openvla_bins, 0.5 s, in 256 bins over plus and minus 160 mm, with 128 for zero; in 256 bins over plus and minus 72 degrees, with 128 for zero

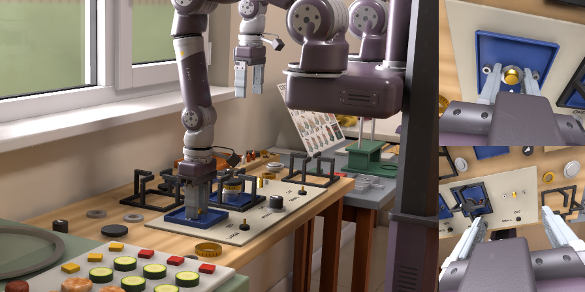R 81 -150 1900, -3 98 20, 47 -17 87, 94. L -53 152 1631, -3 98 20, 50 -16 85, 34. Base. Camera 514, 3 -98 -21

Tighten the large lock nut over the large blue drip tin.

128 128 128 128 128 128 255 128 127 128 126 224 147 66 128 128 128
